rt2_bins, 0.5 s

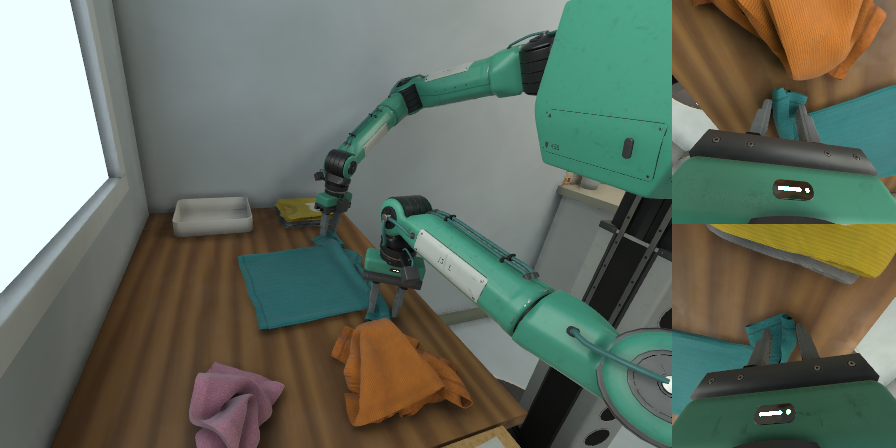R 537 -369 807, 9 -2 -100, -76 -65 -6, 36. L 463 0 809, 5 -2 -100, 96 -27 5, 36. Base. Camera 661 508 1227, -15 -90 -41, -99 13 8

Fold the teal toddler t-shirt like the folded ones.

0 123 128 150 128 138 142 172 123 127 151 130 135 113 171 128 128 128
